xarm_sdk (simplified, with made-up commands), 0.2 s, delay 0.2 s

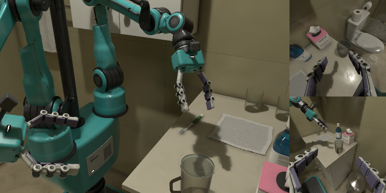R 361 -354 250, 64 69 -34, 65 -72 -24, 116. L 517 -38 237, 46 -49 -74, -64 -76 11, 70. Camera 708 -668 591, -45 77 -45, 87 50 -1
right.set_servo_cartesian([360.5, -353.7, 250.1, -144.3, -65.6, 9.1])
right.set_gripper_position(850)
left.set_servo_cartesian([517.3, -38.3, 237.1, 171.5, -41.9, -34.2])
left.set_gripper_position(515)

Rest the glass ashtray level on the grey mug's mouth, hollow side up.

finish()
